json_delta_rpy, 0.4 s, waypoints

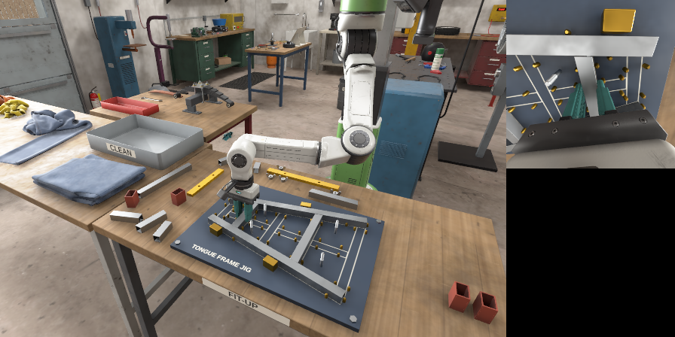R 789 -194 41, 0 0 -100, 0 -100 0, 25. Base. Camera 1439 200 658, -76 -42 -50, -48 88 -1

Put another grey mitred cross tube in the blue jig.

{"arm": {"position": {"x": 0.0, "y": 0.0, "z": -0.8}, "rotation": {"roll": -0.1, "pitch": -0.1, "yaw": -0.2}, "grip": 0.42}, "base": {"forward": 0.2, "left": 0.0, "turn_left": 0.0}}
